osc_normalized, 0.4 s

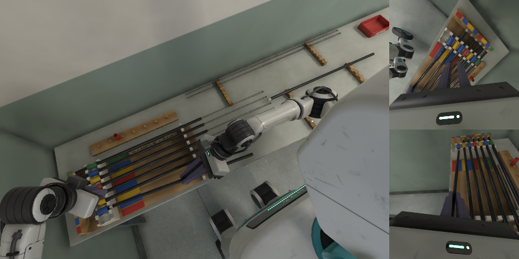R 338 169 79, 2 74 -67, 96 -20 -20, 11. L 422 409 168, 19 -2 -98, 76 63 14, 19. Base. Camera 201 147 775, 37 -13 -92, -50 -86 -8

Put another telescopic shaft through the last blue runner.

[0.063, 0.055, -0.025, 0.041, 0.005, 0.048, 1.00, 0.000, 0.000, 0.000, 0.000, 0.000, 0.000, 0.70, 0.000, 0.000, 0.000]
